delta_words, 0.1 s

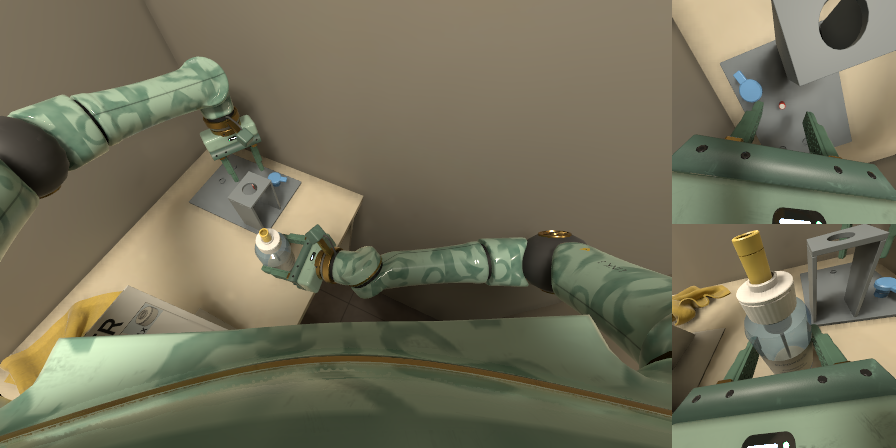R -129 525 206, -87 37 31, 34 0 94, 68. L -220 504 417, 9 98 -15, -85 0 -52, 56. Base. Camera 587, 0 88 47, 100 0 0

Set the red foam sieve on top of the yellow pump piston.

R right 0 tipaway 0 close 6 L down 13 tipaway 0 B500500500
